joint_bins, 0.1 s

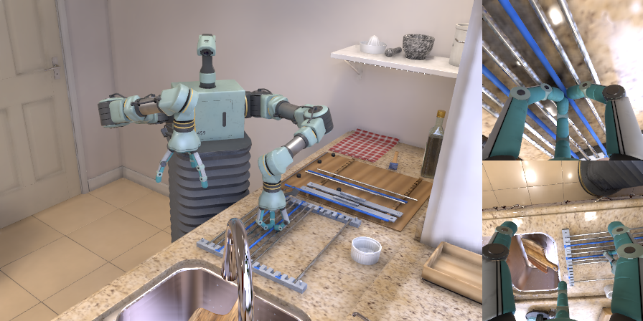R joints 109 29 -85 78 -127 136 88, 548 -177 491, 0 1 -100, -5 100 1, 142, tips 0 -82 147, 71 41 147, -71 41 147. L joints 99 21 -111 85 -109 88 77, 556 111 261, 3 4 -100, 76 65 5, 4, tips 0 15 133, 6 -3 133, -6 -4 132. Torso joints 369. Base. Camera 1805 -366 1128, -87 25 -42, 27 96 2

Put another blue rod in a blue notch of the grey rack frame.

128 128 128 128 128 128 128 255 128 128 128 128 128 128 128 128 128 128 128 128 128 128 128 128 33 128 130 128 131 126 128 125 126 129 128 128 128 128
